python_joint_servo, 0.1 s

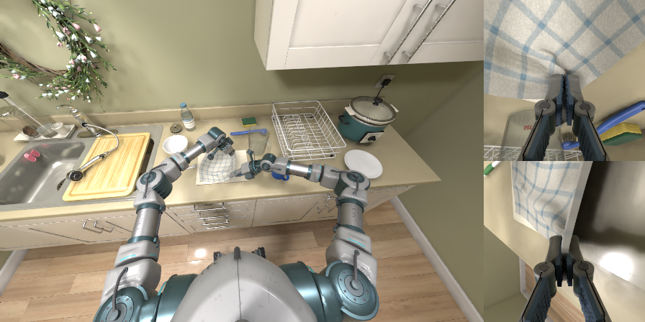R joints 80 39 -94 101 -81 34 48, 512 0 954, 16 74 -65, 13 -67 -73, 2. L joints 82 13 -83 61 -102 68 171, 661 6 954, 27 -25 -93, 83 55 9, 2. Torso joints 388. Base. Head -5 54. Camera 77 -8 1682, 58 -5 -81, -9 -100 0
right.servo_j([1.391, 0.682, -1.637, 1.760, -1.412, 0.593, 0.830])
right.gripper.move(0.002)
left.servo_j([1.439, 0.220, -1.454, 1.072, -1.787, 1.186, 2.990])
left.gripper.move(0.002)
torso.move(0.388)
base.move(0.000, 0.000, 0.000)
head.move(-0.089, 0.942)

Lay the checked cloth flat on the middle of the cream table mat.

right.servo_j([1.368, 0.720, -1.627, 1.768, -1.387, 0.599, 0.779])
right.gripper.move(0.000)
left.servo_j([1.430, 0.181, -1.461, 1.041, -1.799, 1.173, 3.002])
left.gripper.move(0.001)
